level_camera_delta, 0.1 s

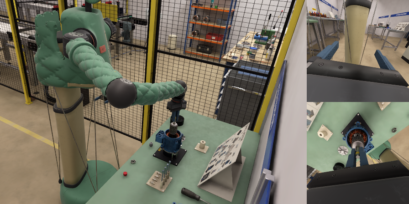R 185 764 1222, 0 100 0, -85 0 -52, 11. L -403 1040 1885, -52 -4 -86, -85 11 51, 110. Base. Camera 1036, 3 47 88, 100 -7 0

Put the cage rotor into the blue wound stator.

R500501500500500500489 L500500500500500500500
